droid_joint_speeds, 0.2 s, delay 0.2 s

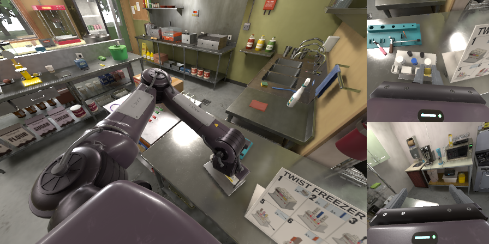R joints 159 7 52 133 77 -14 -14, 111 -657 593, 49 -83 -26, -87 -43 -24, 110. L joints 96 31 -110 123 -61 -42 -19, 468 36 243, 60 -17 -78, -27 -96 1, 18. Torso joints 932. Base. Head 40 44. Camera 118 51 757, 55 47 -69, 65 -76 0

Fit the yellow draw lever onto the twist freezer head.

[0.00, 0.00, 0.00, 0.00, 0.00, 0.00, 0.00, 0.00, 0.01, -0.01, 0.01, -0.03, 0.00, 0.03, -0.02, 0.92, 0.000, 0.000, 0.000, 0.00, 0.00, 0.00]
